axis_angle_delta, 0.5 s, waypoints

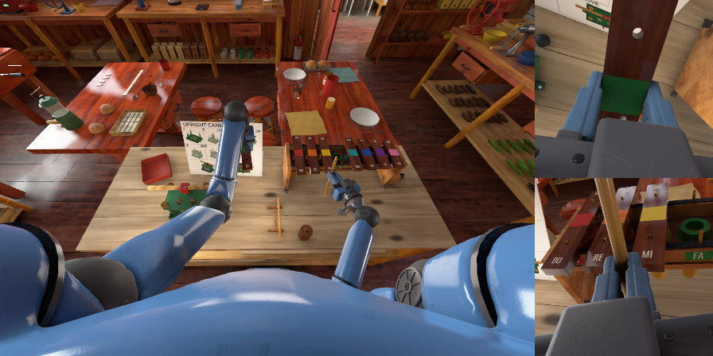R 519 -273 1045, 93 27 -25, 26 -96 -4, 10. L 637 98 1084, 22 -2 -98, 14 -99 5, 41. Base. Head 0 57. Camera 100 0 1674, 54 0 -84, 0 -100 0

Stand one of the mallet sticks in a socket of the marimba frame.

right position: 0.3 -1.2 0.5; rotation: 0.07 -0.99 0.13 2.7; gripper: 0.0
left position: 0.0 0.0 0.0; gripper: 3.2
base: 0.0 0.0 0.0
